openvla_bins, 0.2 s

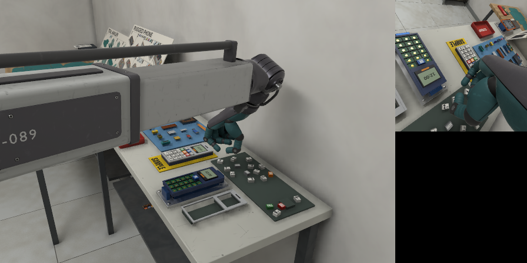R 68 56 846, 10 95 31, -80 -11 59, 3, tips 18 32 104, 18 64 105, 7 36 87, -8 32 78, -19 33 70. Base. Camera 479, 1 -90 -43

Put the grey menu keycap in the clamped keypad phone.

141 128 137 135 167 162 6 128 128 128 128 128 128 128 128 128 128 128 128 128 128 128 128 128 128
